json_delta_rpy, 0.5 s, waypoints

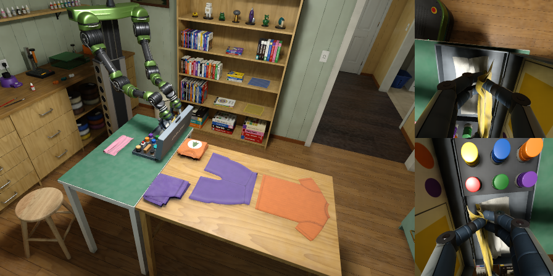R 748 -161 895, 0 0 -100, -94 -33 0, 0, tips 0 -5 142, 12 7 145, -12 7 145. L 689 0 897, 0 0 -100, 94 33 0, 0, tips 0 4 142, 12 -8 145, -12 -7 145. Base. Camera 1856 -1167 1895, -48 66 -58, 78 62 6

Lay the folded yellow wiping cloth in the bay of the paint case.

{"right": {"position": {"x": -1.3, "y": -0.7, "z": -18.6}, "rotation": {"roll": 0.0, "pitch": -0.1, "yaw": 0.0}, "thumb": {"thumb_x": 0.0, "thumb_y": 18.6, "thumb_z": -10.9}, "index": {"index_x": 0.0, "index_y": -15.3, "index_z": -7.4}, "middle": {"middle_x": 0.0, "middle_y": -15.8, "middle_z": -7.6}}, "left": {"position": {"x": -4.2, "y": -0.8, "z": -18.9}, "thumb": {"thumb_x": 0.0, "thumb_y": -17.7, "thumb_z": -10.5}, "index": {"index_x": 0.0, "index_y": 15.9, "index_z": -7.6}, "middle": {"middle_x": 0.0, "middle_y": 16.3, "middle_z": -7.9}}}
